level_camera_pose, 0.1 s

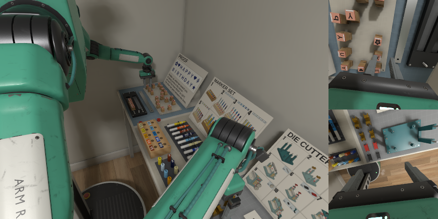R 137 473 265, 0 100 0, 34 0 -94, 110. L -120 681 1236, -1 100 -1, -94 -2 -33, 32. Base. Camera 740, 1 59 81, 100 -1 0
R534618316500600500534500406110 L470670559499600499406498467032 B500500500

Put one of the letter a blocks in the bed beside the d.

L472671562499600500405499468032
